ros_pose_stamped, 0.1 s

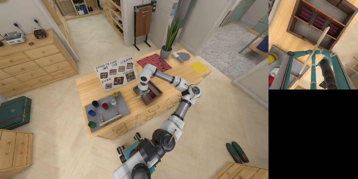R 434 -339 122, 0 4 -100, -100 0 0, 0, tips 0 -9 199, 4 4 199, -4 4 199. Camera 123 -48 922, 43 -29 -85, -56 -83 0
pose: {position: {x: 0.4336, y: -0.3394, z: 0.1217}, orientation: {x: -0.707, y: 0.707, z: 0.016, w: 0.014}}
gripper: {position: 0.0004}
thumb: {thumb_x: 0.0000, thumb_y: -0.0087, thumb_z: 0.1993}
index: {index_x: 0.0042, index_y: 0.0037, index_z: 0.1988}
middle: {middle_x: -0.0041, middle_y: 0.0037, middle_z: 0.1989}

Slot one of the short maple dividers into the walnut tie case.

pose: {position: {x: 0.4310, y: -0.4139, z: 0.1187}, orientation: {x: -0.716, y: 0.698, z: 0.017, w: 0.014}}
gripper: {position: 0.0149}
thumb: {thumb_x: 0.0000, thumb_y: 0.0092, thumb_z: 0.1922}
index: {index_x: -0.0134, index_y: -0.0098, index_z: 0.1894}
middle: {middle_x: 0.0129, middle_y: -0.0101, middle_z: 0.1899}
